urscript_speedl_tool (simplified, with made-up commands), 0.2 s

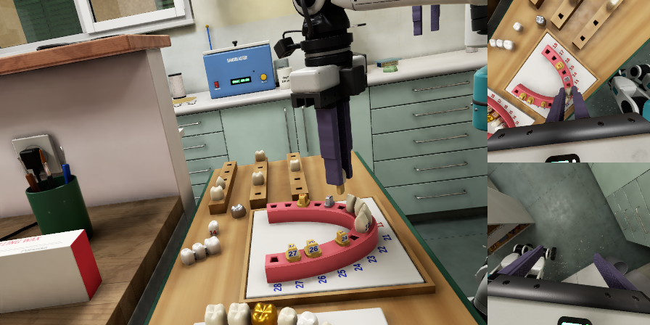R 609 61 1293, 0 100 0, 73 0 69, 128. L 113 213 526, 1 100 0, 70 -1 72, 18. Base. Camera 322, -5 31 95, 99 16 0

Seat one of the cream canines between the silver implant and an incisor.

right: speedl(in_tool([0.000, 0.000, 0.000, 0.00, 0.00, 0.00]), a=5)
right: rq_move(0)
left: speedl(in_tool([-0.001, 0.001, 0.059, 0.03, 0.02, 0.03]), a=5)
left: rq_move(238)
set_base([0.000, 0.000, 0.00])
